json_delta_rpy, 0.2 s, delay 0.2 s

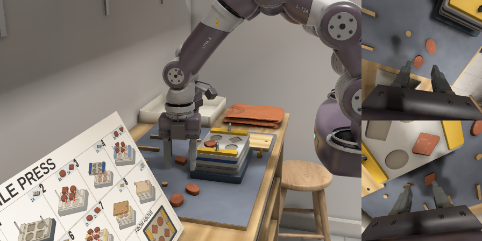R 508 -12 99, 0 0 -100, 25 97 0, 49. L 456 226 107, -1 0 -100, -99 -17 1, 48. Base. Camera 151 1191 548, 29 -91 -31, -95 -30 -1

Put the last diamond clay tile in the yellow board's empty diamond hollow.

{"right": {"position": {"x": 2.9, "y": 5.7, "z": -10.9}, "rotation": {"roll": 0.1, "pitch": 0.0, "yaw": -0.7}}, "left": {"position": {"x": 0.9, "y": 6.2, "z": -13.2}, "rotation": {"roll": 0.0, "pitch": 0.1, "yaw": -0.4}}}
